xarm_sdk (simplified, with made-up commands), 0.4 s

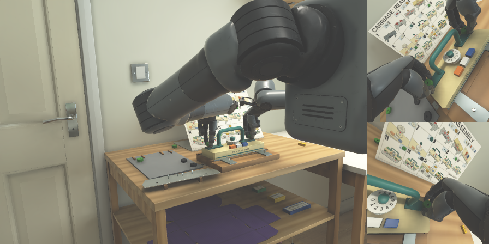R 636 -239 78, -1 0 -100, 93 -36 -1, 17, tips 16 30 123, 25 64 125, 6 63 124, -13 40 61. L 635 -34 79, 0 1 -100, -91 41 0, 16, tips 18 -30 123, 25 -62 123, 6 -64 124, -13 -40 59. Base. Camera -252 546 356, 87 -46 -18, -47 -88 -4
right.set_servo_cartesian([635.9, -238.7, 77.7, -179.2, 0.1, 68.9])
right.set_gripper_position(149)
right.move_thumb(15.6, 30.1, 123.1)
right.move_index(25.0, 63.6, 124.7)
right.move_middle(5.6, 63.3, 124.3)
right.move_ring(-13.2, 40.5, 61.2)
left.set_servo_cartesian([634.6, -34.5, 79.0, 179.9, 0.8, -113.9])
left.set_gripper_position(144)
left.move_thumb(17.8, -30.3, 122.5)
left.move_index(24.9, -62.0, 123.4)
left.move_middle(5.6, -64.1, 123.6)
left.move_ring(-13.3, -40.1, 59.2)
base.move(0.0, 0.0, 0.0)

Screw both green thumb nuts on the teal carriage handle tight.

right.set_servo_cartesian([636.9, -238.2, 78.7, -180.1, 0.5, 48.9])
right.set_gripper_position(154)
right.move_thumb(15.0, 29.3, 123.2)
right.move_index(25.0, 64.8, 124.9)
right.move_middle(5.6, 64.4, 124.4)
right.move_ring(-13.2, 40.4, 61.7)
left.set_servo_cartesian([636.7, -32.4, 80.1, 180.1, 0.8, -133.4])
left.set_gripper_position(152)
left.move_thumb(17.8, -29.1, 122.6)
left.move_index(24.9, -63.0, 123.4)
left.move_middle(5.6, -65.1, 123.7)
left.move_ring(-13.2, -40.1, 59.2)
